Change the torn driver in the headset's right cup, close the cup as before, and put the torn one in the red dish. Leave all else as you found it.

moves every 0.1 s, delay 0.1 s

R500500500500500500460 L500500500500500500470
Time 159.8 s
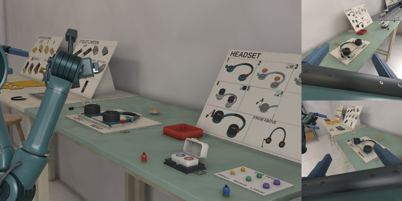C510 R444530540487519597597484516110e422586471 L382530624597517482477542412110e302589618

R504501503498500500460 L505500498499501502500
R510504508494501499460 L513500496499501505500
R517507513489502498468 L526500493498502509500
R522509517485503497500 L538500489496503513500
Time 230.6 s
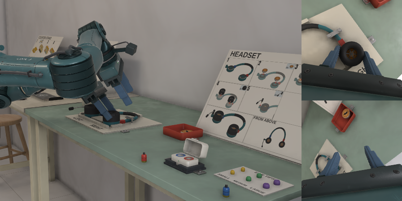C510 R482549556544584533502536407064e460521465 L466573601561578488480500402058e364558619

L500520500
L500523500
L500525500
L500528500
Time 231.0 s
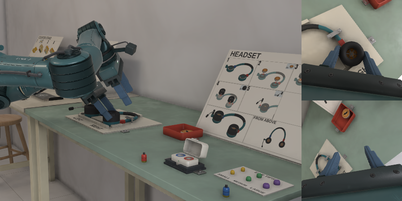C510 R482549556544584533502536407064e460521465 L466573601563577488480501402058e363559620

R502502501 L502502501500500501500
hold
hold
hold
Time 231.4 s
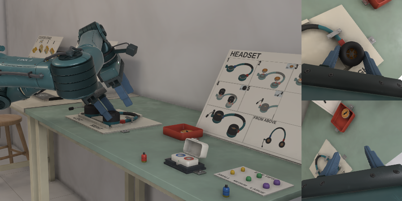C510 R482550556543584533501535407064e460521465 L466573601562577488480501402058e363559620

hold
hold
L502500500
L502499500
hold
hold
hold
L500500500
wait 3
L500500500500500500522
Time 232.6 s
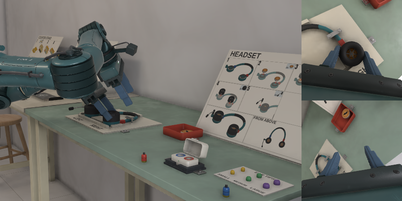C510 R482550556543584533501535406064e460521465 L466573601562577488480501402058e363559620

hold
hold
hold
hold
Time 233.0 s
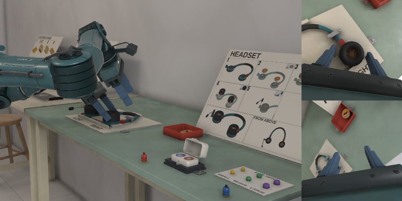C510 R482550556543584532501535406064e460521465 L466573601562577488480501402080e363559620

hold
L501497500
L501489500
L499478501
L494469504500499500500
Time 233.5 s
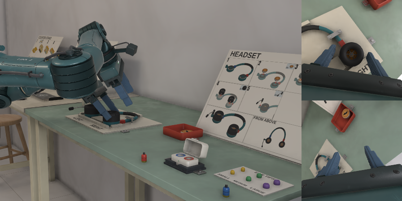C510 R482550556543584532501535406064e460521465 L467570601562577488480501402080e364556621

L486466510500498500500
L472470517499497500500
L462476523499496501500e480504521
L458480525500495501500
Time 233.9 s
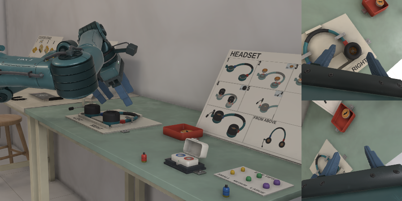C510 R482550556543584533501535407064e460521465 L458556606563577490484500401080e359554628

L458481524500495501500
L459481524500495501500
L464484521500496501500
L474489515500497501500
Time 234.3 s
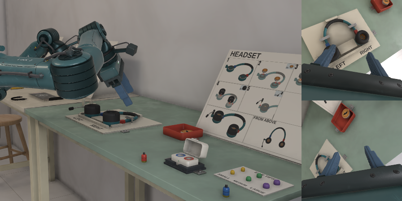C510 R482550556543584533501535407064e460521465 L440548617563578495491501400080e349555637

L485494509
L494497504
hold
hold
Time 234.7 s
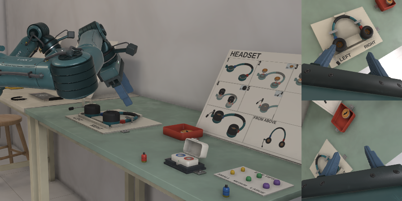C510 R482550556543584533501535406064e460521465 L434545620562578496493500400080e347554639

hold
hold
hold
hold
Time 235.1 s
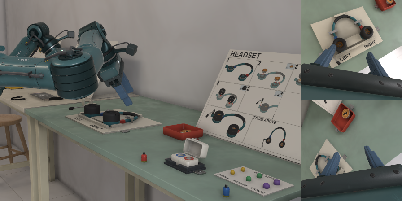C510 R482550556543584532501535406064e460521465 L434545620562578496493500400080e347554639

hold
hold
hold
hold
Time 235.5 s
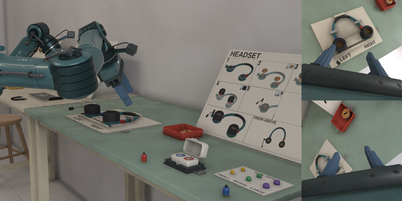C510 R482550556543584532501535406064e460521465 L434545620562578496493500400080e347554639

done
